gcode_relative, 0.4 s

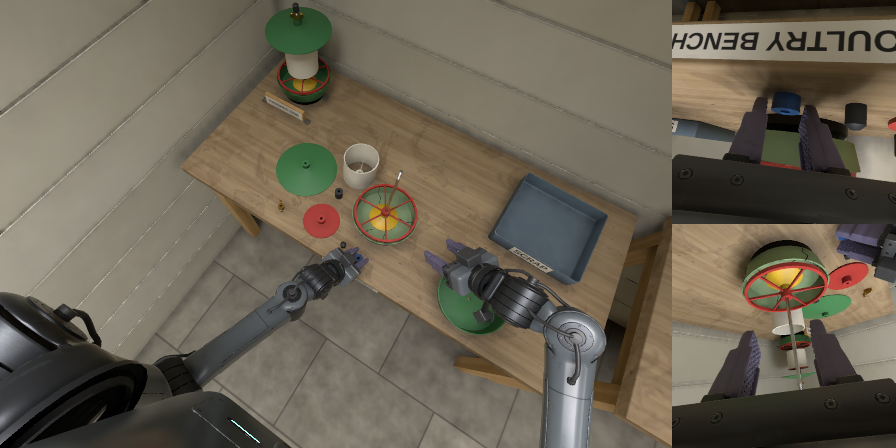R 499 -68 234, 35 61 -71, -87 50 0, 50. L 445 100 22, 71 -22 -67, 30 95 0, 33. Base. Camera 207 30 907, 31 20 -93, 54 -84 0

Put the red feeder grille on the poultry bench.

T2 G91 G1 X-1.9 Y1.0 Z1.0 A0.0 B0.0 C0.0 S46.3
